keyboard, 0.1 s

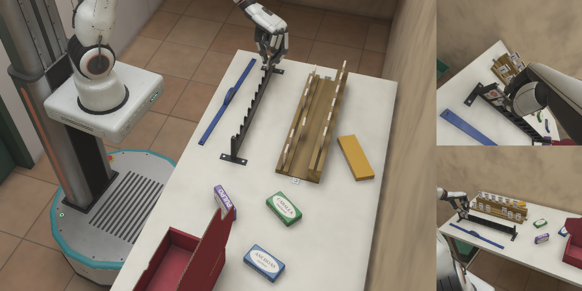R 156 1020 1276, -3 94 -35, 94 -9 -33, 2, tips 21 53 176, 34 76 178, 9 76 177, -15 61 79, -31 60 72. Base. Camera 1118, -2 75 66, 100 2 0

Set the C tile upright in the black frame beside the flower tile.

> a1 f1 thumb 1 -1 0 index 0 2 0 middle 0 2 0
